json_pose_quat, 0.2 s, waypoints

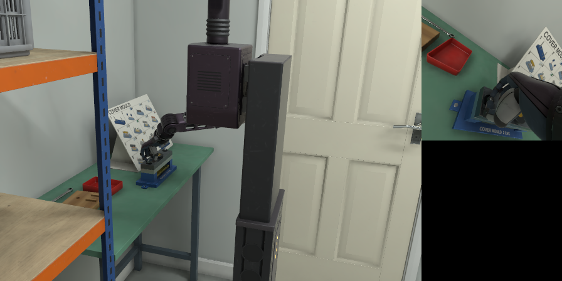R 391 -285 94, 0 0 -100, 95 -32 0, 2, tips 15 29 89, 15 52 92, 5 37 53, -8 34 48, -18 34 43. Base. Camera -247 1107 663, 25 -92 -30, -96 -28 4
{"arm": {"position": [0.391, -0.285, 0.094], "rotation": [0.001, -0.813, -0.583, 0.000], "gripper": 0.002, "thumb": [0.015, 0.029, 0.089], "index": [0.015, 0.052, 0.092], "middle": [0.005, 0.037, 0.053], "ring": [-0.008, 0.034, 0.048], "little": [-0.018, 0.034, 0.043]}, "base": [0.000, 0.000, 0.000]}

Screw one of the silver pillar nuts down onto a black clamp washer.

{"arm": {"position": [0.390, -0.285, 0.093], "rotation": [0.001, -0.705, -0.709, 0.000], "gripper": 0.008, "thumb": [0.014, 0.024, 0.089], "index": [0.014, 0.056, 0.092], "middle": [0.005, 0.037, 0.054], "ring": [-0.008, 0.035, 0.048]}}
